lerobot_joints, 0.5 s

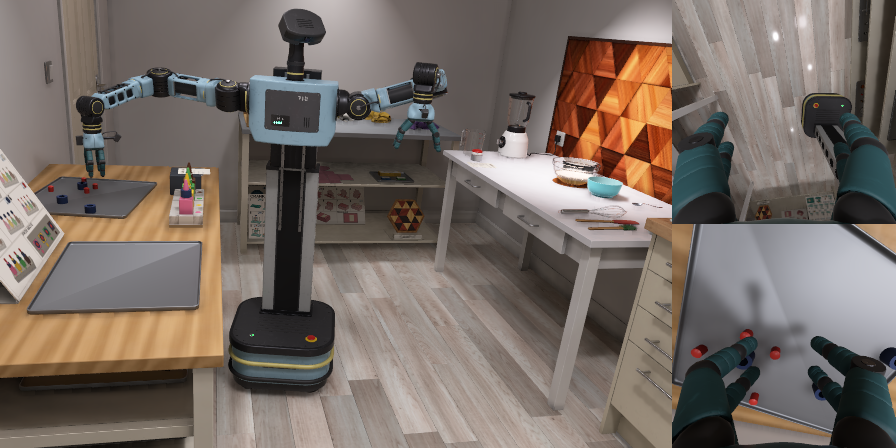R joints 72 111 -87 84 99 -77 -56, 256 -663 928, 0 1 -100, 88 48 1, 55, tips 19 -35 131, 19 36 131, -19 35 131, -19 -36 131. L joints 0 109 15 105 112 -99 109, 388 418 1124, 0 0 -100, 0 -100 0, 112, tips 19 66 131, 19 -66 131, -19 -66 131, -19 66 131. Torso joints 702. Base. Camera 2204 143 1482, -94 2 -33, 0 100 7
{"right_j1.pos": 71.9, "right_j2.pos": 110.6, "right_j3.pos": -86.9, "right_j4.pos": 83.7, "right_j5.pos": 98.6, "right_j6.pos": -77.1, "right_j7.pos": -56.2, "right_grip.pos": 49, "right_thumb_x.pos": 18.6, "right_thumb_y.pos": -35.2, "right_thumb_z.pos": 131.3, "right_index_x.pos": 18.6, "right_index_y.pos": 35.6, "right_index_z.pos": 130.9, "right_middle_x.pos": -18.6, "right_middle_y.pos": 35.2, "right_middle_z.pos": 130.8, "right_ring_x.pos": -18.6, "right_ring_y.pos": -35.6, "right_ring_z.pos": 130.7, "left_j1.pos": 0.1, "left_j2.pos": 108.5, "left_j3.pos": 15.3, "left_j4.pos": 105.0, "left_j5.pos": 112.3, "left_j6.pos": -99.3, "left_j7.pos": 109.4, "left_grip.pos": 100, "left_thumb_x.pos": 18.6, "left_thumb_y.pos": 66.1, "left_thumb_z.pos": 131.1, "left_index_x.pos": 18.6, "left_index_y.pos": -66.1, "left_index_z.pos": 131.0, "left_middle_x.pos": -18.6, "left_middle_y.pos": -66.1, "left_middle_z.pos": 131.0, "left_ring_x.pos": -18.6, "left_ring_y.pos": 66.1, "left_ring_z.pos": 131.0, "t1.pos": 701.9, "forward.pos": 0.0, "left.pos": 0.0, "turn_left.pos": 0.0}

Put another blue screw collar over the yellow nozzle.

{"right_j1.pos": 71.8, "right_j2.pos": 106.2, "right_j3.pos": -94.5, "right_j4.pos": 64.5, "right_j5.pos": 104.6, "right_j6.pos": -72.7, "right_j7.pos": -84.5, "right_grip.pos": 49, "right_thumb_x.pos": 18.7, "right_thumb_y.pos": -35.6, "right_thumb_z.pos": 131.2, "right_index_x.pos": 18.6, "right_index_y.pos": 36.1, "right_index_z.pos": 130.8, "right_middle_x.pos": -18.6, "right_middle_y.pos": 35.7, "right_middle_z.pos": 130.7, "right_ring_x.pos": -18.6, "right_ring_y.pos": -36.0, "right_ring_z.pos": 130.6, "left_j1.pos": 0.1, "left_j2.pos": 108.6, "left_j3.pos": 15.3, "left_j4.pos": 105.0, "left_j5.pos": 112.3, "left_j6.pos": -99.3, "left_j7.pos": 109.4, "left_grip.pos": 100, "left_thumb_x.pos": 18.6, "left_thumb_y.pos": 66.1, "left_thumb_z.pos": 131.1, "left_index_x.pos": 18.6, "left_index_y.pos": -66.1, "left_index_z.pos": 131.0, "left_middle_x.pos": -18.6, "left_middle_y.pos": -66.1, "left_middle_z.pos": 131.0, "left_ring_x.pos": -18.6, "left_ring_y.pos": 66.1, "left_ring_z.pos": 131.0, "t1.pos": 701.9, "forward.pos": -0.1, "left.pos": -0.1, "turn_left.pos": 0.0}
